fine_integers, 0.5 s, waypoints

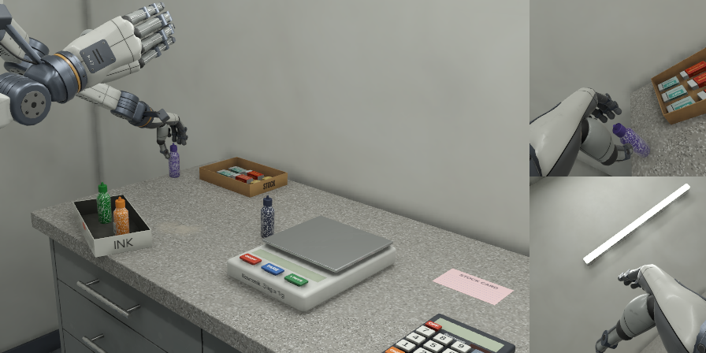R 398 -54 485, 9 99 7, 90 -11 42, 96, tips 15 -12 123, 21 106 124, 4 106 125, -13 107 122, -28 104 102. L 363 667 84, 18 29 -94, -50 -79 -35, 52, tips 15 -14 124, 21 -81 125, 4 -81 125, -13 -81 121, -28 -82 109. Camera 604 -1064 595, 0 95 -32, 100 0 1
39838,-5371,48498,-10122,-14305,-16304,9600,1494,-1202,12307,2112,10563,12425,395,10632,12533,-1255,10667,12163,-2814,10435,10223,36276,66707,8424,-26877,7822,-1352,5183,1489,-1381,12422,2122,-8056,12536,370,-8072,12530,-1258,-8082,12126,-2781,-8205,10931

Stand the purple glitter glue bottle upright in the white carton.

39855,-5361,48476,-10117,-14302,-16304,9600,1492,-1200,12307,2112,10562,12425,393,10631,12533,-1256,10666,12164,-2815,10434,10224,36373,66722,5295,-26817,7800,-1427,3810,1493,-2061,12421,2119,-7248,12538,372,-7286,12530,-1256,-7094,12131,-2787,-7255,10930
